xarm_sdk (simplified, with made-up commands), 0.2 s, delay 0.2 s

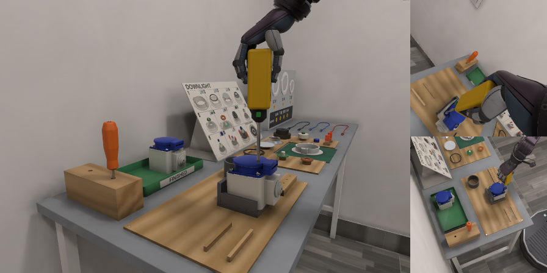R 314 -363 281, -5 -3 -100, 100 -9 -4, 37, tips 12 14 105, 17 63 105, 3 65 105, -11 65 102, -23 60 92. Base. Camera 268 138 283, 28 -93 -23, -96 -29 0
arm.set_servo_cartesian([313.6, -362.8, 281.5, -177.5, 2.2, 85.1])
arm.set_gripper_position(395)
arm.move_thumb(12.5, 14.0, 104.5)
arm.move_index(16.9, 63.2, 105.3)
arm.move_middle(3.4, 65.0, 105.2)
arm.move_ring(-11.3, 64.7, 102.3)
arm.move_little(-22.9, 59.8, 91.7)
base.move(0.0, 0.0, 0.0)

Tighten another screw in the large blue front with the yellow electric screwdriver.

arm.set_servo_cartesian([315.4, -366.9, 272.2, -176.8, 2.0, 83.3])
arm.set_gripper_position(235)
arm.move_thumb(12.3, 36.0, 99.6)
arm.move_index(16.3, 52.5, 103.1)
arm.move_middle(3.3, 57.5, 103.6)
arm.move_ring(-10.1, 61.7, 101.9)
arm.move_little(-22.8, 59.7, 91.7)
base.move(-0.1, 0.0, 0.0)
